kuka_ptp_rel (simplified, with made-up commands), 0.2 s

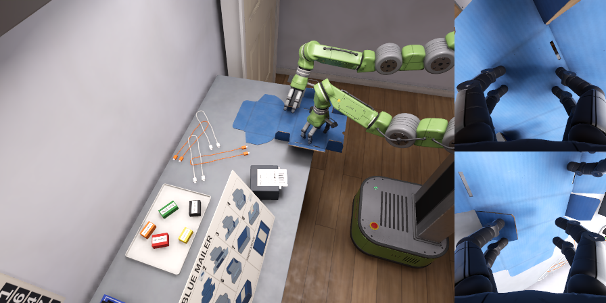R joints -4 37 32 30 58 -104 -49, 699 -45 70, 16 44 -89, 1 90 44, 81, tips 19 -49 147, 18 48 146, -18 48 147, -18 -48 146. L joints -16 16 38 53 51 -135 -58, 568 53 18, 1 0 -100, 57 82 0, 79, tips 19 48 147, 18 -47 147, -18 -48 147, -18 47 147. Torso joints 681. Base. Camera 579 966 1036, 27 -55 -79, -94 -32 -9

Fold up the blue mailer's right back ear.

R: PTP_REL {A1 -1.62, A2 0.81, A3 -2.00, A4 -0.44, A5 -1.68, A6 2.87, A7 -0.61}
R: GRIP(78.8)
R: SET_thumb({thumb_x 0.0, thumb_y 1.1, thumb_z -0.2})
L: PTP_REL {A1 -0.01, A2 -0.06, A3 0.05, A4 0.05, A5 0.01, A6 -0.03, A7 0.03}
L: GRIP(64.4)
